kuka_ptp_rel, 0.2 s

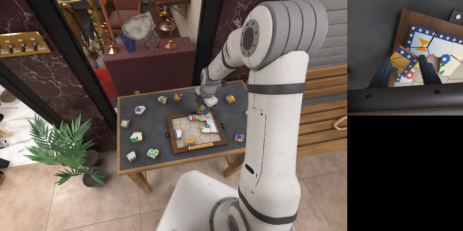R joints -32 36 112 0 31 65, 483 261 72, 1 0 -100, -54 -84 -1, 46. Torso joints 501. Base. Head 26 57. Camera -13 181 739, 49 24 -84, 44 -90 0

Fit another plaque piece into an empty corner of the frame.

PTP_REL {A1 -4.37, A2 -3.19, A3 7.17, A4 -0.84, A5 -4.09, A6 21.92}
GRIP(41.2)
